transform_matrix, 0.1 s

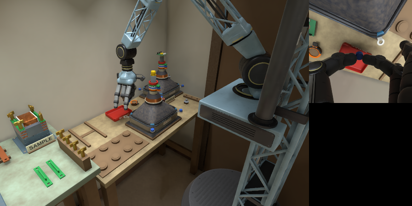R 632 258 122, -3 6 -100, -45 89 7, 11, tips 0 -20 159, 30 95 176, 0 14 161, -30 96 176. Camera -208 834 646, 64 -60 -48, -69 -73 -1
matrix: -0.893 -0.450 -0.029 0.632 -0.451 0.891 0.060 0.258 -0.001 0.067 -0.998 0.122; gripper: 0.011; thumb: 0.000 -0.020 0.159; index: 0.030 0.095 0.176; middle: 0.000 0.014 0.161; ring: -0.030 0.096 0.176

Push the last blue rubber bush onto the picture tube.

matrix: -0.872 -0.488 -0.038 0.606 -0.489 0.870 0.064 0.297 0.002 0.075 -0.997 0.111; gripper: 0.000; thumb: 0.000 -0.012 0.154; index: 0.030 0.094 0.177; middle: 0.000 0.001 0.154
